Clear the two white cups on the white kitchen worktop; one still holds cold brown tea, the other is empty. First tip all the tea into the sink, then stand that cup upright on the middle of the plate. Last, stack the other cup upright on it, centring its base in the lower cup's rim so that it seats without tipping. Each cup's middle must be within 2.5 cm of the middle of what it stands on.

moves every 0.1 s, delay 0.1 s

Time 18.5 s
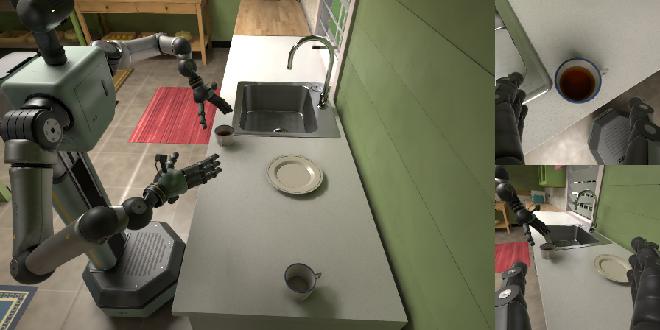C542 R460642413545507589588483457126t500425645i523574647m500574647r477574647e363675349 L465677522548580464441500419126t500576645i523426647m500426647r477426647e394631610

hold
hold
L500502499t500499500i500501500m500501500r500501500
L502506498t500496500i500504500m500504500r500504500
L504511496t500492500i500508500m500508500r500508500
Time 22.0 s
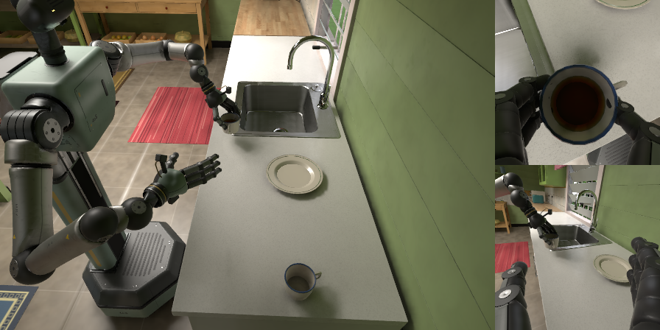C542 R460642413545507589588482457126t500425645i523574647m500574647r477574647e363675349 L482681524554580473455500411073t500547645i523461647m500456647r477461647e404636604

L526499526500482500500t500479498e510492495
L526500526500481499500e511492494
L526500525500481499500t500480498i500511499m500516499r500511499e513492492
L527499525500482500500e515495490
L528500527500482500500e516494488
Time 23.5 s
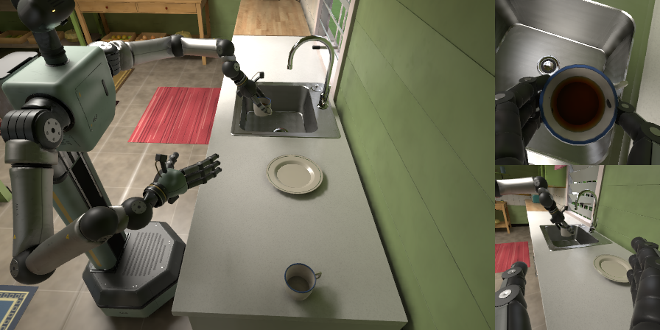C542 R460642414545507589588482457126t500425645i523574647m500574647r477574647e363675349 L516681557559580512520500402073t500547645i523461647m500456647r477461647e417628596

L498498500499499501500
L498497499497498503500
L500495498493497505500e507493494
L500494498490496507500e507488495
L501493499488495509500e508486494
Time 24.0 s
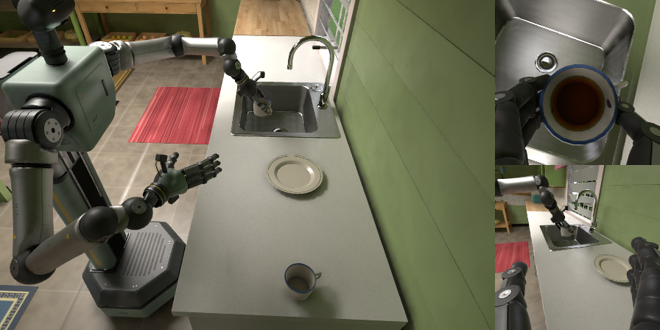C542 R460642414545507589588483457126t500425645i523574647m500574647r477574647e363675349 L516681556555583509523496403073t500547645i523461647m500456647r477461647e418626595

L501493499487494510500e509486492
L501492499486494509500e508485493
L501493499485494509500e507485494
L501494500485494509500e507488493
Re502499499 L502493500485494508500e508490492
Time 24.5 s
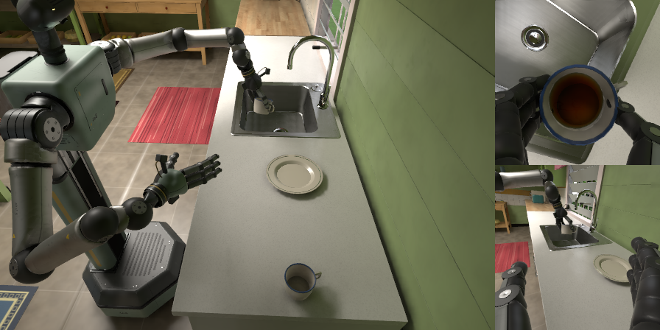C542 R460643414545507589588483457126t500425645i523574647m500574647r477574647e362675349 L516678555540591492536476410073t500547645i523461647m500456647r477461647e422619592

L502494501485494508500e507490492
L502496502485494508500e508492491
L502496502484494507500e507493492
Re502500500 L502497502484494507500e507494491
L502497503484494506500
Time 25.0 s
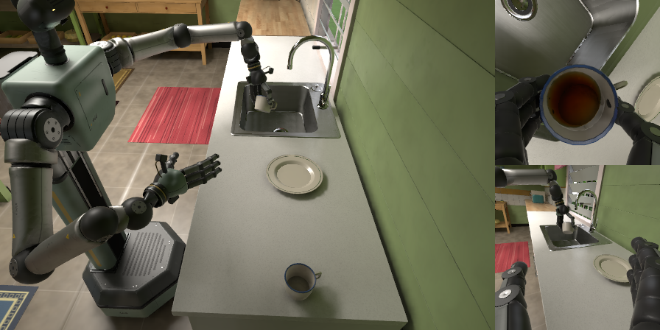C542 R460642413545507589588483457126t500425645i523574647m500574647r477574647e362674349 L518676555529591469550458424073t500547645i523461647m500456647r477461647e425614589

L502497504485494506500e509499489
L502496503484494506500e509495486
L502497504484494506500e511497487
Re501499500 L501498504484494505500e510501487
L501498505483493504500e508505488
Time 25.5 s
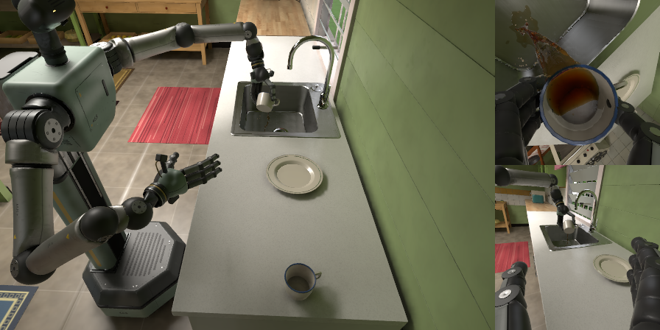C542 R460642414545507589588482457126t500425645i523574647m500574647r477574647e363675349 L520675557523581446564445446073t500547645i523461647m500456647r477461647e429612584

L501499505483493504500e508506489
L500501506484494504500e506509491
L500499505483494503500
L500500505483494503500
L499500506483494503500
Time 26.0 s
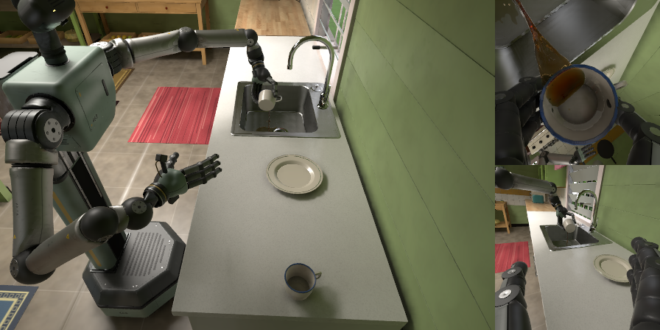C542 R460642414545507589588483457126t500425645i523574647m500574647r477574647e362675349 L522675559526562426573437473073t500547645i523461647m500456647r477461647e431616580

L499500506483494502500
L499500507483493501500
L498500507483494501500
L498500507484494501500e499520495
L498501506485494501500e501519494
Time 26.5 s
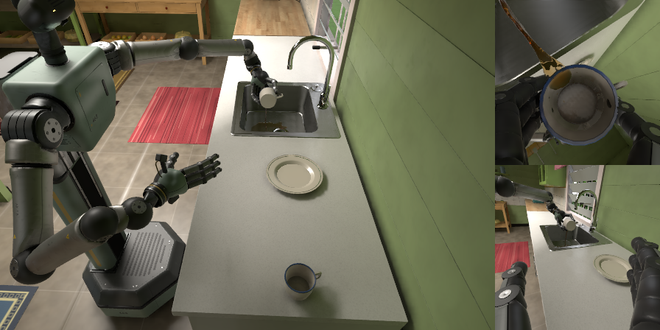C542 R460642414545507589588482457126t500425645i523574647m500574647r477574647e362675349 L522675563533537413577436502073t500547645i523461647m500456647r477461647e431626580

L498500504487495500500
L497500503490497500500
L498499502493498499500
L498499501496498499500e497506502
L498498499498499500500
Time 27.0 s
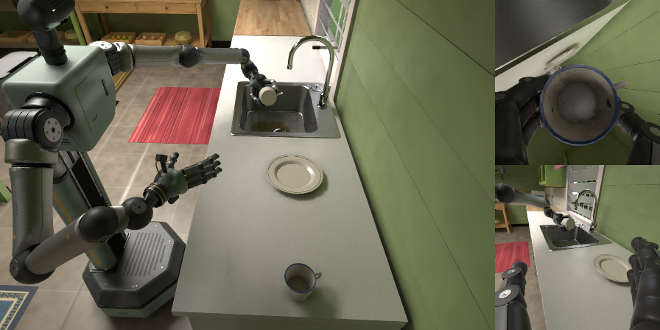C542 R460642414545507589588483457126t500425645i523574647m500574647r477574647e362675349 L522675565540518410576439522073t500547645i523461647m500456647r477461647e430633579

hold
hold
L498499499
hold
L498499500501500499500
